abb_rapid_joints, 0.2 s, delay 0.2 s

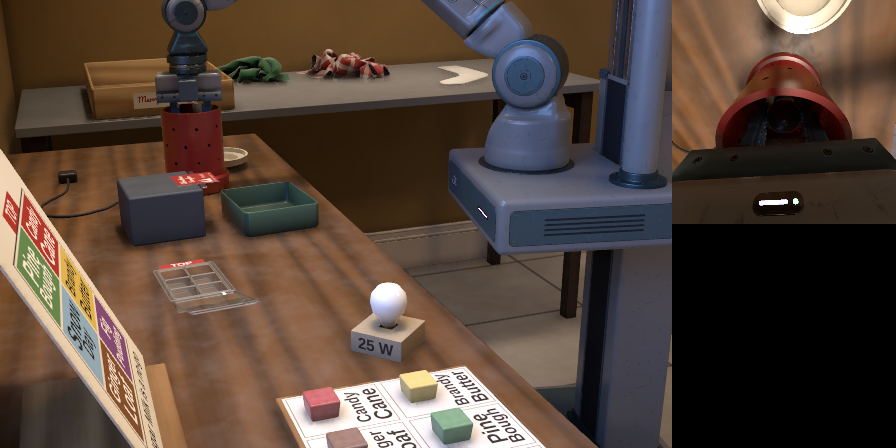R joints 28 44 33 83 -25 61 -82, 642 -80 87, 0 1 -100, -100 -2 0, 38. Torso joints 432. Camera 530 1412 421, -9 -94 -32, -99 10 -2
MoveAbsJ [28.4,44.1,32.8,82.9,-25.2,60.5,-81.9], vmax, fine, tool0;
g_MoveTo 37.8;
Set_torso [431.8];

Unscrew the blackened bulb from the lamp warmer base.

MoveAbsJ [33.7,47.5,42.3,82.6,-33.2,63.3,-122.0], vmax, fine, tool0;
g_MoveTo 34.1;
